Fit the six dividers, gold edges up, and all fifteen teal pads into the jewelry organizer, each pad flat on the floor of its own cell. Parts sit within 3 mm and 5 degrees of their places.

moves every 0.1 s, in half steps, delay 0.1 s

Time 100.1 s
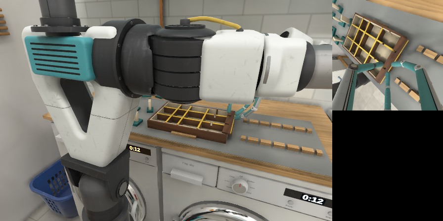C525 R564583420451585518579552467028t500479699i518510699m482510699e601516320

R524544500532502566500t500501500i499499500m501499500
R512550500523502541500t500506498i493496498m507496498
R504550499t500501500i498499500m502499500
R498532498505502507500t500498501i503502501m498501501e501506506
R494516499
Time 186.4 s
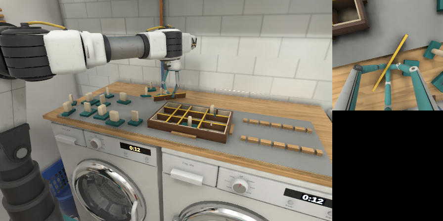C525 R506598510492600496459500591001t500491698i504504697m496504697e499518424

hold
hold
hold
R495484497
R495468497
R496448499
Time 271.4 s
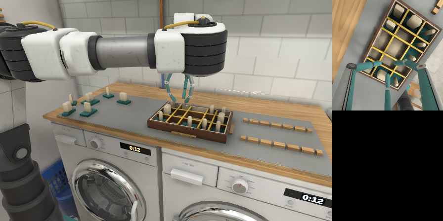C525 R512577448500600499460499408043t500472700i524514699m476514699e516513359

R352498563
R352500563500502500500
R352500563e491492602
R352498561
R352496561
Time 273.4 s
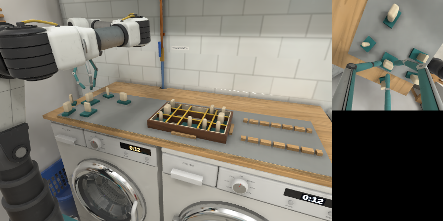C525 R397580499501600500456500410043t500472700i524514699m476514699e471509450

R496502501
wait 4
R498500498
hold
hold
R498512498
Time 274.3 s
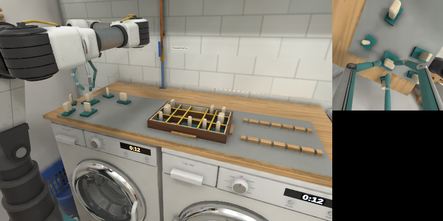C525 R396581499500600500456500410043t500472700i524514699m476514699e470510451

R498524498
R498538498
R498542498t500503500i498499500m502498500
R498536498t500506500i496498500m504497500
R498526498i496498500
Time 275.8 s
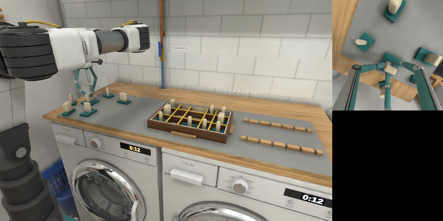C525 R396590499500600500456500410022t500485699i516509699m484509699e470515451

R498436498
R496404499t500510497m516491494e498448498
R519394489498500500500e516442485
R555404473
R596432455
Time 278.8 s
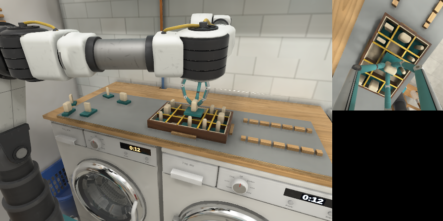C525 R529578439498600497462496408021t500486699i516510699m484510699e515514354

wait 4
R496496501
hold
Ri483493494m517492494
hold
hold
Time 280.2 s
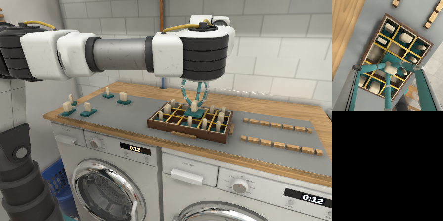C525 R529579441499600498460498408021t500486699i516510699m484510699e515514354

R498508498
R496510501
R496510499
R496510499
R498510498i482494494
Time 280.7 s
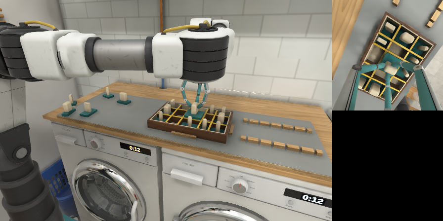C525 R529582441500600499460499408021t500486699i516510699m484510699e515515354

R498512498
R498512500
R498512500
R496512499
R496512499
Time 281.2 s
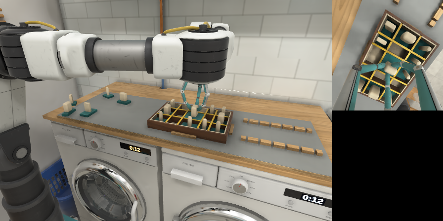C525 R529585441500600499460499408021t500486699i515510699m484510699e515515353

R496512499
R498512498
R498512498
R498508498
hold
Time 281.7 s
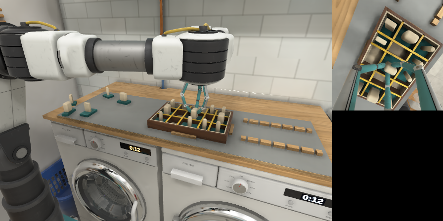C525 R529588441500600499460499408021t500486699i515510699m484510699e515516353

Rt500508498m518494494
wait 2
R496498501
R496500501
R496502501
hold
R498496498
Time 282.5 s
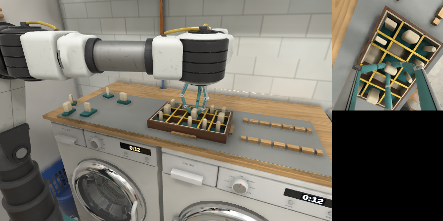C525 R529589441500600499460499408021t500487699i515511699m484510699e515516353

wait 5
R496498501t500506498i486494495m514494495
Rt500502499i495498498m505498498
Rt500499500i501500500m499500500
Rt500499500i501500500m499501500
Rt500498500i501501500m499501500
Rt500497500i501501500m498501500
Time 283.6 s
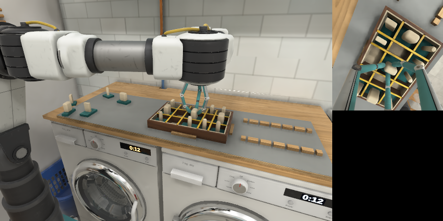C525 R529589441500600499460499408025t500485699i517511699m482512699e515516353

Rt500494500i504502500m496502500
Rt500490500i506503500m494503500
Ri505502500m496501500
Ri501500500m499500500
R498494498i500499500m501499500
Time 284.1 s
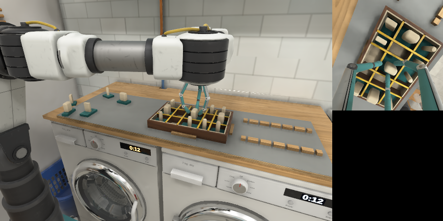C525 R529589441500600499460499408041t500474699i523514699m476514699e515516353

R498476498
R494452501t500498500i502500500m499501500
R466436517500490500500
R433434541500476500500
R398452562500462500500m499500500
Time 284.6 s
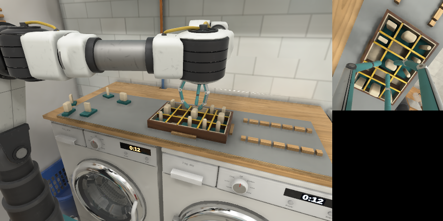C525 R527582442500600499462499407043t500472699i525514699m476514699e515515354

R378472577498452500500
R367488581500444500500
R363496584500438500500e500498593
R363498584500432502500e495494600
R363496584500430502500
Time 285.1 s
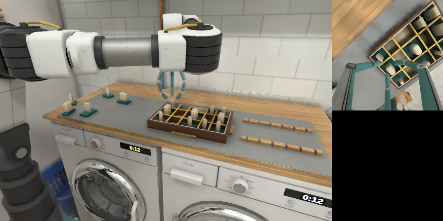C525 R502577458500600498499498400044t500472699i525514699m475514699e516515370

R363496584502428502500
R363498584502426502500
R363498584502426502500
R363498584500428500500
R363498584500432500500
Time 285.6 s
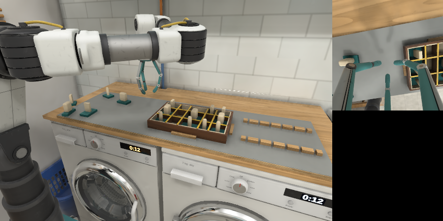C525 R474577477500600499550499414044t500472699i525514699m475514699e512514395

R363498584502436502500e444496620
R365498583502444502500
R370498579502450502500
R394512563502464500500
R426524544502476500500
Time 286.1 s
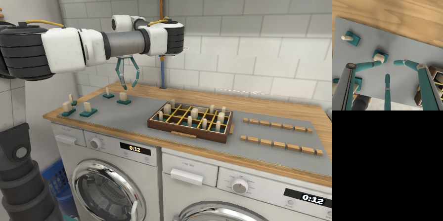C525 R446577495500600499582499443044t500472699i525514699m475514699e500513422

R461524522502488500500
hold
R496502499500498502500
hold
R498498498
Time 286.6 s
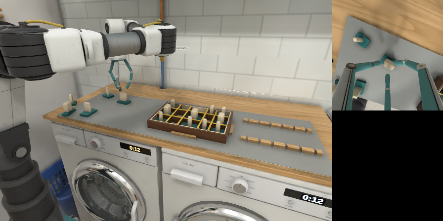C525 R439581499500600499586500449044t500472699i525514699m475514699e494515430

hold
R496502499
R495514495502498498500
R495528493
R495540495
R497540496t500504500i496498500m504498500
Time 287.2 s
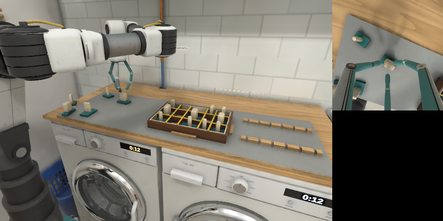C525 R439583498500600500587500450044t500472699i525514699m475514699e495516429

R498532498
R498518498t500504500i496498500m504498500
Rt500504500i496498500m504498500
Rt500504500i496498500m504498500
Rt500504500i496498500m504498500
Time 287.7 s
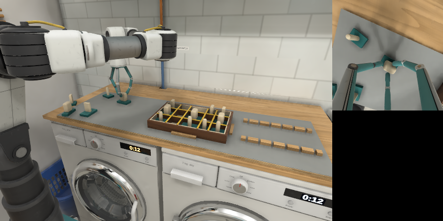C525 R439590498500600500587500450033t500477699i520511699m480512699e495519429

Rt500504500i496498500m504498500
Rt500504500i500501500m499500500
Rt500504500i501501500m499500500
Rt500503499i494496498m506496498
Rt500506497i488492496m512493496
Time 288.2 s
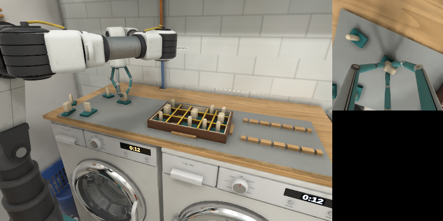C525 R439590498500600500587500450026t500483699i518511700m482510700e495519429

Rt500510496i483490494m517491494
R498498498i484493495m515493495
hold
R498500498
Rm515493495
hold
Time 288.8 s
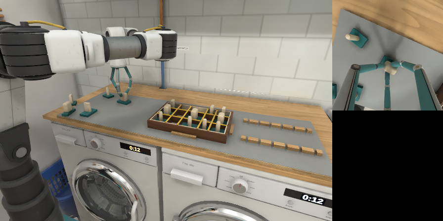C525 R439590498500600500587500450021t500485698i516508699m484508699e495519429

hold
R498478498
R498454498
R498418498
R503394493500502500500
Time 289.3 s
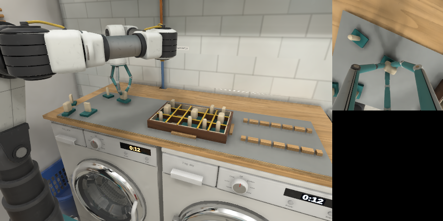C525 R439586498500600500587500450021t500485698i516508699m484508699e495518429

R531394475500514500500
R565414452500530500500
R600448428500546500500
R618474415500558500500e568490388
R626492410498568498500e566496377
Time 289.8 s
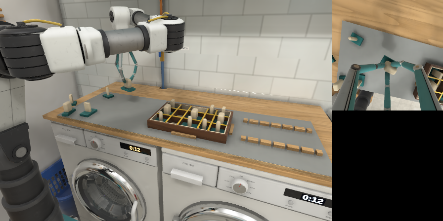C525 R451569490500600500576500435021t500485698i516508699m484508699e500510421

R628496410498574498500
R628496410496580499500
R628498410496582501500
R628498410496582501500
R628498410498582500500
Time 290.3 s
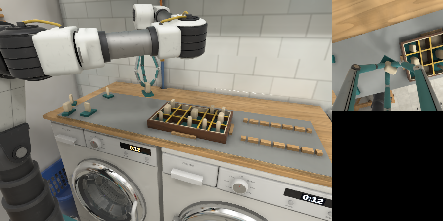C525 R478568471500600499531499405021t500485698i516509699m484508699e513510394

R625498408498578498500
R626502410498574498500
R622516412498566498500
R613532420498558500500
R582550441498542500500t500508498i484493494
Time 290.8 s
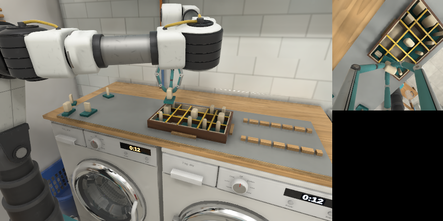C525 R505570452499600498477498403021t500485698i516508699m484508699e516513369

R547554464498526498500
R518542485498512498500
hold
hold
hold
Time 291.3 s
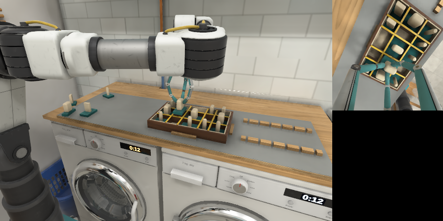C525 R514579446498600497462496408021t500485698i516508699m484508699e516515360

hold
hold
hold
R496496501
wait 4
R496498503
R497500507
R497504507
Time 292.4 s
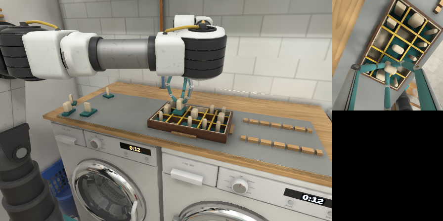C525 R514579446498600497462497408021t500485698i516508699m484508699e516515360

R496508503
R496508499
R498508498
R498508498
R498510498
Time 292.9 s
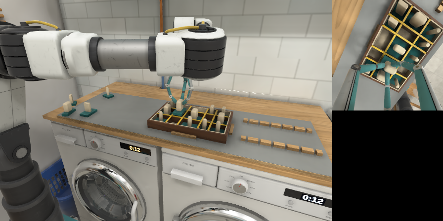C525 R514581447498600497462497408021t500485698i516508699m484508699e516516361

R498512498
R496512499
R496512499
R496512499
R498512498
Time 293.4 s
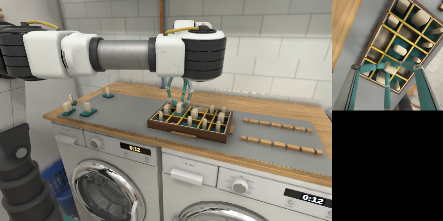C525 R514583447498600497462496408021t500485698i516508699m484508699e516516360

R498512498
R498512498e500498500
R498512500e500498500
R496510501e500498498
R496510501
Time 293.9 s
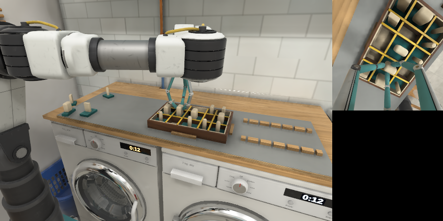C525 R514587447498600497462496408021t500485698i516508699m484508699e516516360

R496506499
hold
R498500498
Rt500507498m516492494
hold
hold
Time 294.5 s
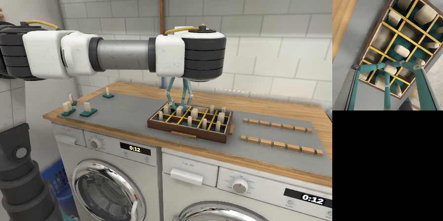C525 R514588447498600497462497408022t500485698i516509699m483508699e516516360

Rt500503499i492497497m508496497
Rt500501500i500500501m500500501
Rt500499500i501500500m499501500
Rt500498500i501501500m499501500
Rt500498500i501501500m499501500
Rt500497500i502501500m498501500
Rt500493501i505503500m495504500
Rt500493501
Rt500495501
Rt500497500i501501500m500501500
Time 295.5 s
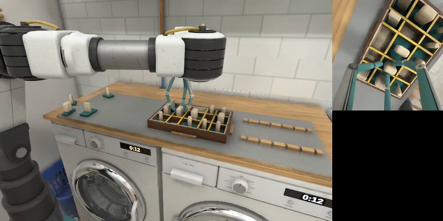C525 R514589447498600497462497408037t500476699i522512699m477513699e516516360

R496484499
R496460499
R474442502500500498500t500498500i502501500m498501500
R436434508500498498500
R395446516
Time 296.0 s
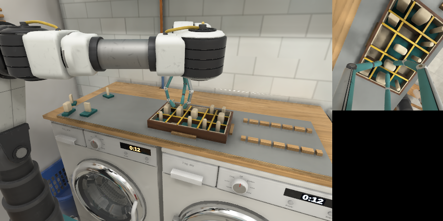C525 R512583447499600497462497408042t500473699i524513699m476514699e516516360

R364466521500494500500
R346484524500494500500e502494552
R340494523500492500500
R338496523502492500500
R338498523502492500500
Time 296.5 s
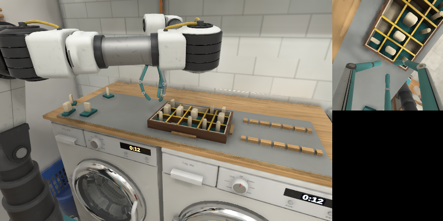C525 R484577452500600497466498406043t500472699i525514699m475514699e516514370

R337498521502492502500
R337498521500492502500e480492608
R339498521500490502500
R340498523500490500500
R338498523502490500500
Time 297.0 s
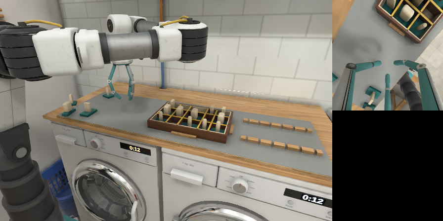C525 R450577457500600498472498404043t500472699i525514699m475514699e513513393

R338498523502490500500
R338498523502490502500
R340498523500492502500e415492630
R340498523500492502500
R340498523502492500500
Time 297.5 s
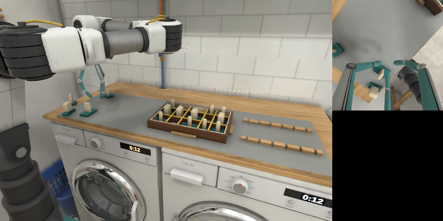C525 R417577463501600499478499402043t500472699i525514699m475514699e498512424

R339498521
R339498521502494500500
R361506517
R397520514500496502500
R438526507
